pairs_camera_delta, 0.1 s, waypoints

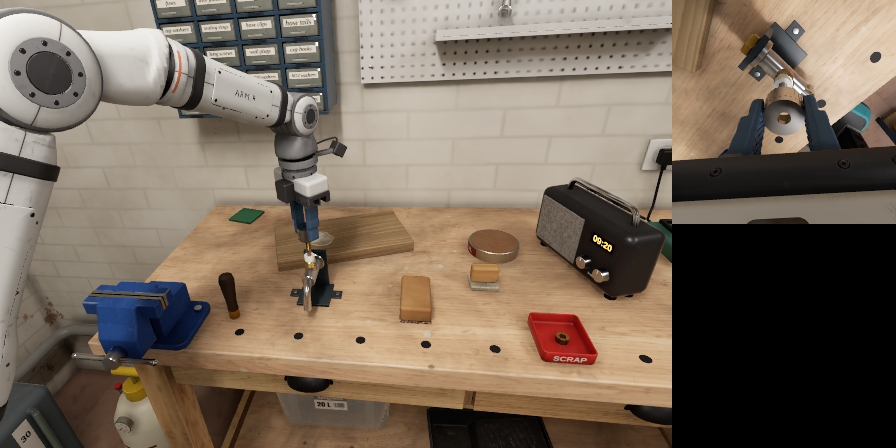R -58 12 769, 6 87 48, 63 34 -70, 33. Camera 550, -6 -88 -48

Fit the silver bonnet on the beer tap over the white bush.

position x=+2 y=+25 z=+14 grip=-11
